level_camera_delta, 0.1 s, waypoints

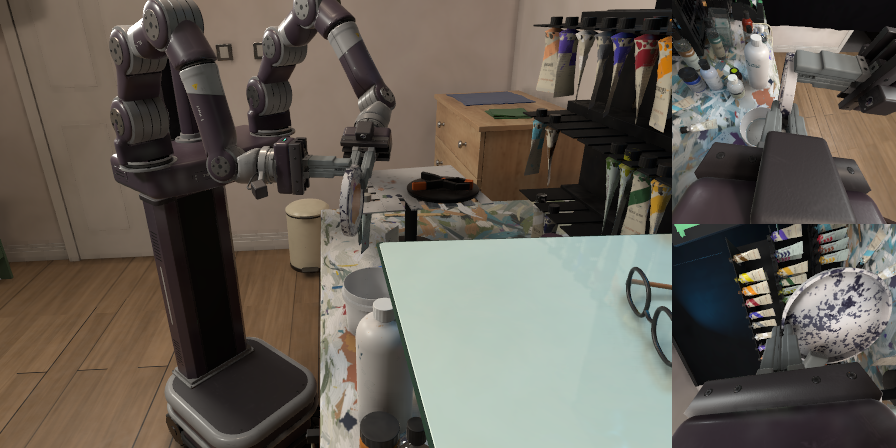R 5 256 840, 98 0 -21, 0 100 1, 4. L 30 295 884, -23 49 -84, -97 0 26, 12. Camera 1370, -2 40 92, 100 4 0

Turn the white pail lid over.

R499500501500500500496 L500500500501501500488
